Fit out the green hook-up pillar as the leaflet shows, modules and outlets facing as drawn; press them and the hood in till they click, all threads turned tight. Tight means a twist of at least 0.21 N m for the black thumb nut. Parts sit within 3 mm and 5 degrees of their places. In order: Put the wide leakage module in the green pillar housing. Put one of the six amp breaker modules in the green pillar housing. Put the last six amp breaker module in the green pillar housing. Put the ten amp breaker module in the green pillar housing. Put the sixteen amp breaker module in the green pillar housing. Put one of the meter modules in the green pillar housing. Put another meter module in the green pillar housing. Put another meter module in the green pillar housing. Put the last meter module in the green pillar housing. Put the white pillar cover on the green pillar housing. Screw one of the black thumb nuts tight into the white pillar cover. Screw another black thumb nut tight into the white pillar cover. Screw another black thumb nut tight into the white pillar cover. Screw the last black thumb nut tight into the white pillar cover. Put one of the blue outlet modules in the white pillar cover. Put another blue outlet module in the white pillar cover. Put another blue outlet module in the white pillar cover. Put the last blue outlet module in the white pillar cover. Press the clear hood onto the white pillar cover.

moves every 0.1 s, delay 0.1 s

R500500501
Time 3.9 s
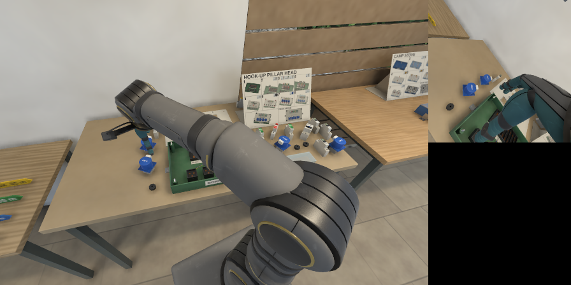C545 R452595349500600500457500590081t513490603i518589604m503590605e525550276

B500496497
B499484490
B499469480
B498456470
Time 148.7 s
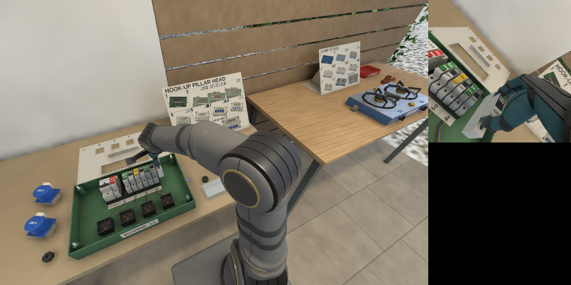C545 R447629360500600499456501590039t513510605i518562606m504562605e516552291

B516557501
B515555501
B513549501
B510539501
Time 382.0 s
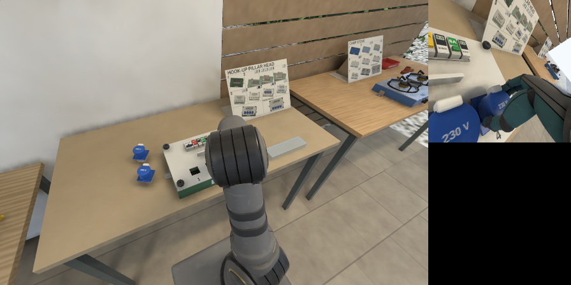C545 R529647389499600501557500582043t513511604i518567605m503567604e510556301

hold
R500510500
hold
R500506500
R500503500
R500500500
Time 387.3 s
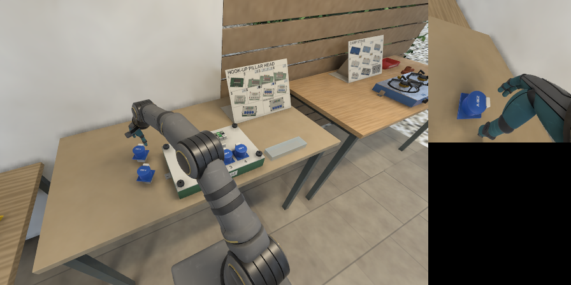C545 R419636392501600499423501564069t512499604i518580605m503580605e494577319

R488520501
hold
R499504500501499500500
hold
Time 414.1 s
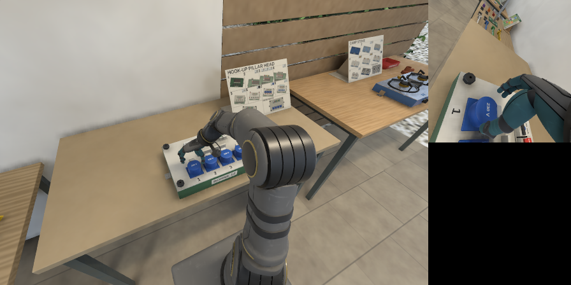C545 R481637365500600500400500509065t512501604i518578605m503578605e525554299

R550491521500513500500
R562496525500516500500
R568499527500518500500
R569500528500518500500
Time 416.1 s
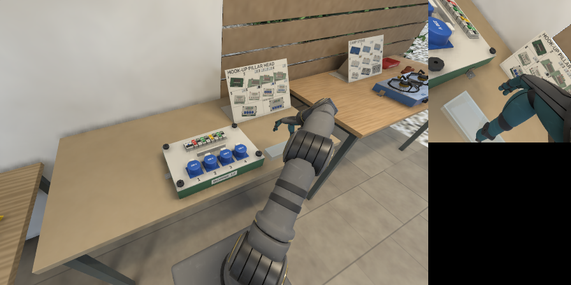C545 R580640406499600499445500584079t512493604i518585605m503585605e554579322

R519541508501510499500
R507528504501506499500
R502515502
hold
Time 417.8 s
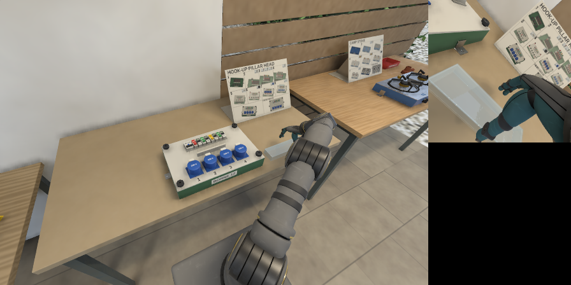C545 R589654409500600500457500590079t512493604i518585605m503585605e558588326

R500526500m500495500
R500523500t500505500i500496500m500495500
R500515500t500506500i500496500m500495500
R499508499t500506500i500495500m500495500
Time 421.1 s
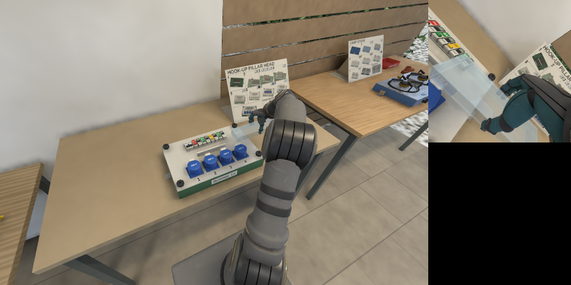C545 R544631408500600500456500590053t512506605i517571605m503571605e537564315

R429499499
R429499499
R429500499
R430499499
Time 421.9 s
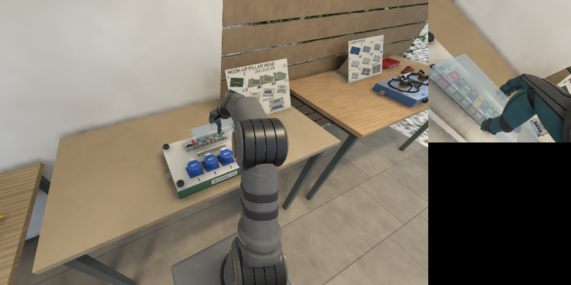C545 R497631408500600499456501590053t512506605i517571605m504572605e520560312

R471503500
hold
R495500500
hold
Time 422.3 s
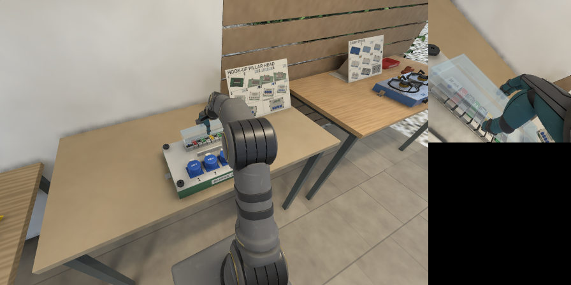C545 R490632408500600500456500590053t511506604i518571605m504572605e517561312

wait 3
Rt504534493m500487498
R501500500
hold
hold
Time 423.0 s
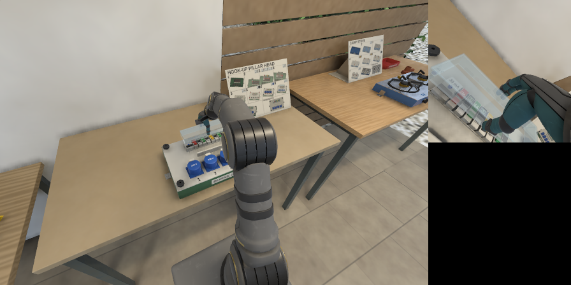C545 R490632407500600500456500590053t511506604i518571605m504571605e517561312

hold
R502503498505501502500
R503508496508502504500
R503514496508502504500
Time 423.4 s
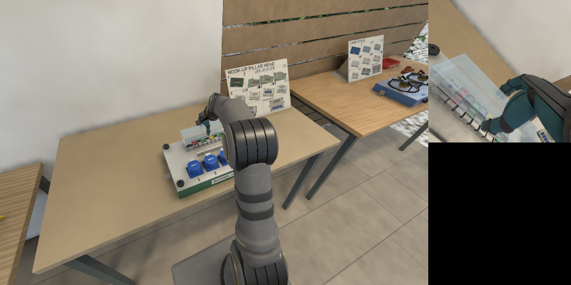C545 R490633407499600502457498590053t512506604i518571605m504571605e517561312

R503519497
R501523499
R500524500
R500521500
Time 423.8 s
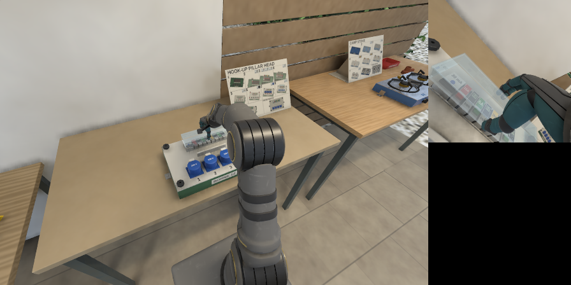C545 R491639407496600508458491590053t512506604i518571605m504571605e520560311

R500516500
R501510500
hold
hold
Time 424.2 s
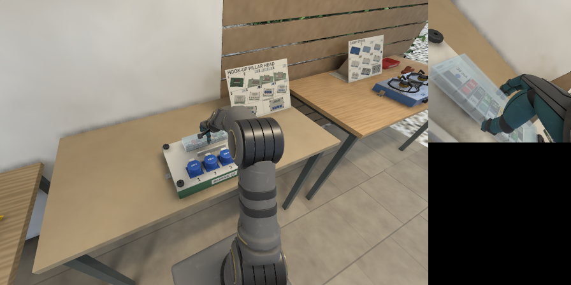C545 R491644407496600508458492590053t512506604i518571605m504571605e520562314

R500500500
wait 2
R500500500t504534493m499488498
R499502500
R499503500
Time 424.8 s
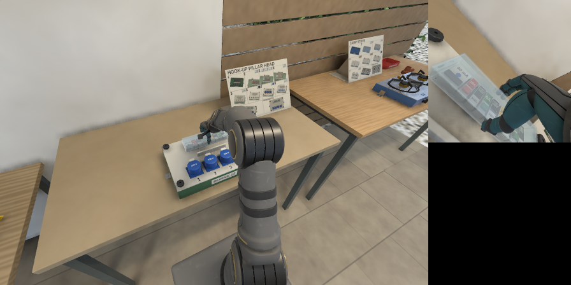C545 R491645407496600508458492590053t512506604i518571605m503571605e520562314

R499505500
R499504501
R499503503499500500500
R498502505497500499500
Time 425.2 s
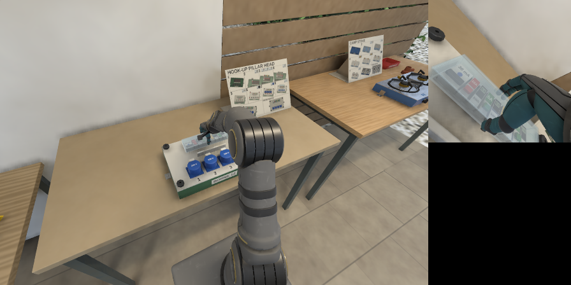C545 R490646407496600508458492590053t512506604i517571605m503571605e520562314

R498503505493500498500e484507507
R498504504492500497500
R499504502
hold
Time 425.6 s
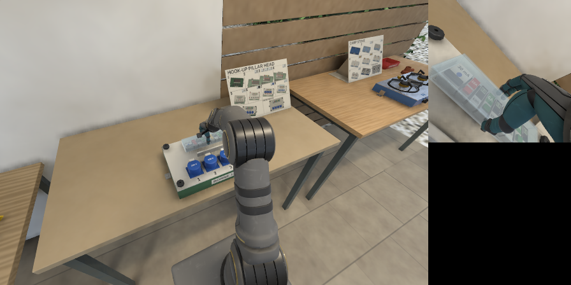C545 R490647408498600501458498591053t512506604i517571605m503571605e517564316

hold
R501501500
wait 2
R501502500500501499500
R501503499
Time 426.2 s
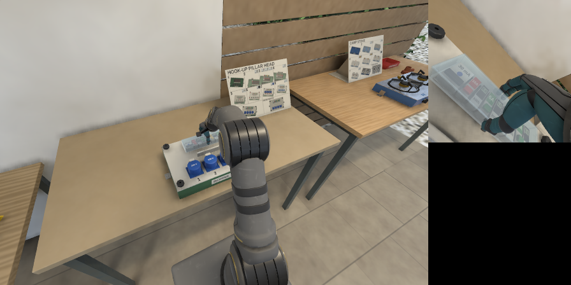C545 R490647408499600499458500591053t512506604i517571605m503571605e515564317

R501506499
R501510499
R501512500
R501514500
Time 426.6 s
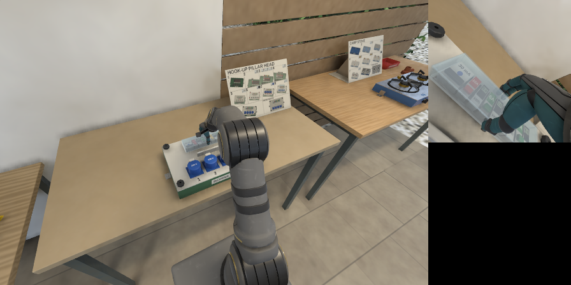C545 R490648408500600500458500591053t512506604i518571605m503571605e515565317

hold
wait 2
R501508499
R501503499
R501500499
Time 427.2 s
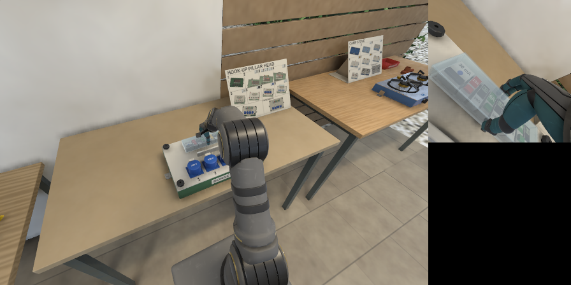C545 R490648408500600500458500591053t512506604i518571605m503571605e515565318

R501498499
R501498499
hold
hold
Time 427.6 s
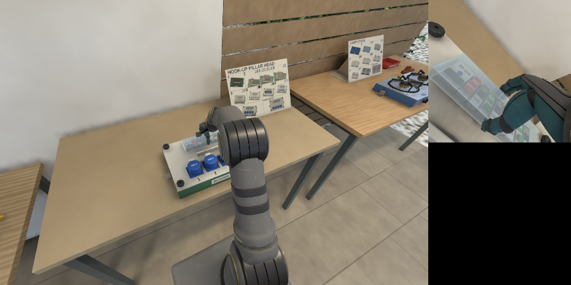C545 R490647407500600499458501591053t512506604i518571605m503572605e515564316

hold
R501500500t501518498i500489499m501494499
R501501500t500499500i500499500m500499500
Ri500501500m500501500
Rt500498500i500501500m499501500
Rt500499500i500502500m500502500
R501499500t500498500i500502500m500503500
R500495500t501493500i500508500m500509500
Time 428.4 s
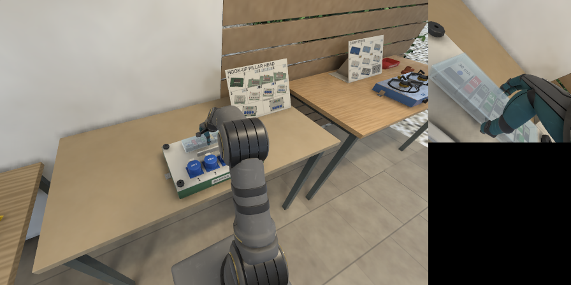C545 R490648407500600499458501591059t512503604i518574605m503574605e515564317

R500489500t501492500i500510500m500510500
R500478500t501494500i500506500m500506500
R500471500t500498500m501501500
R501475500
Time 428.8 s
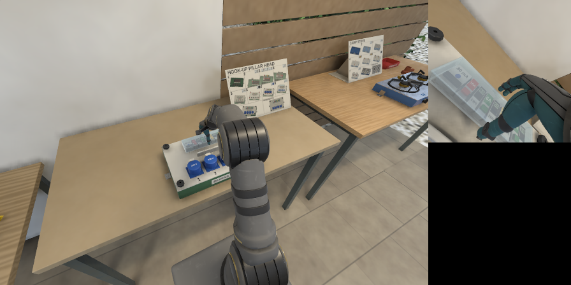C545 R490644407500600500458500591075t512495604i518583605m503583605e515564315

R500484500t500501500
hold
hold
hold
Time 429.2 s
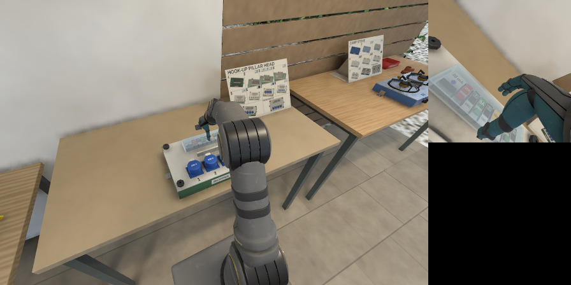C545 R490638407500600499458501591073t512496604i518582605m504582605e515562313

hold
R501489500t500498500i500502500m500502500
R501477499t500493499i500507499m500507500
R502461497
R503451494
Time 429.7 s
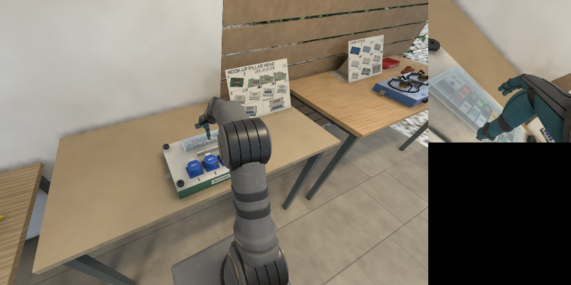C545 R490636407500600499458501591078t512494604i518585605m504585606e515562312

R506446488
R509448481
R515460469
R519474460
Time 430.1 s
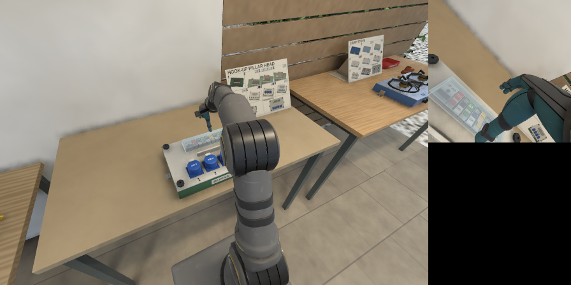C545 R492620404500600500458500591081t512489603i518589604m504589605e516558306

R520487460
R517495465
R511499478
hold
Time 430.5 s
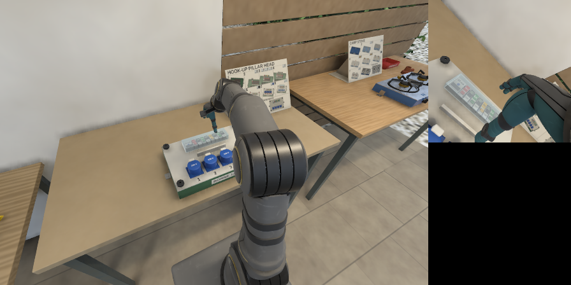C545 R497613392500600500459500591081t512489603i518589604m504589605e521553293

R502500496
hold
hold
hold
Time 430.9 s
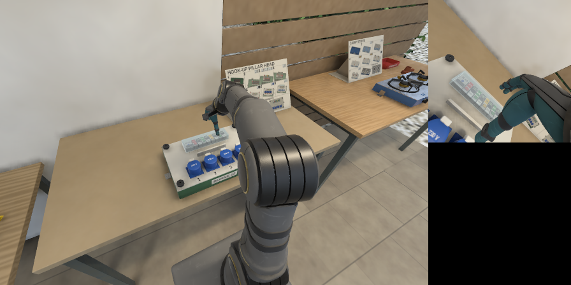C545 R499613389500600500458500591081t512489603i518589604m504589605e522552291

hold
hold
hold
hold
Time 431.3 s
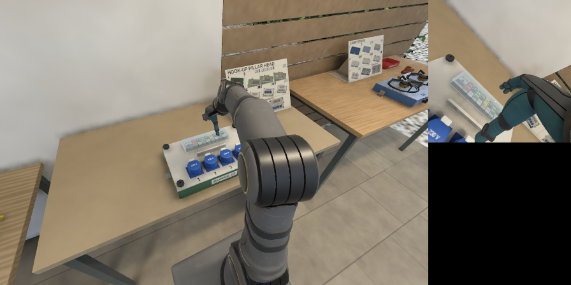C545 R499613389500600499458501591081t512489603i518589604m504589605e522552291

hold
hold
hold
hold
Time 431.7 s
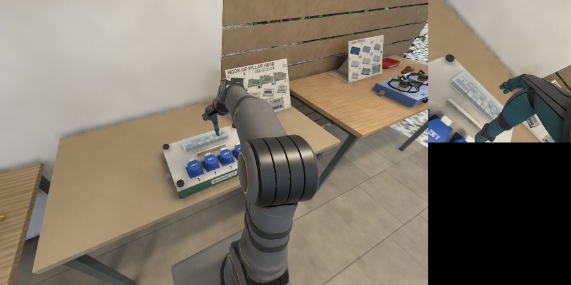C545 R499613389500600499458501591081t512489603i518589604m504589605e522552291

done
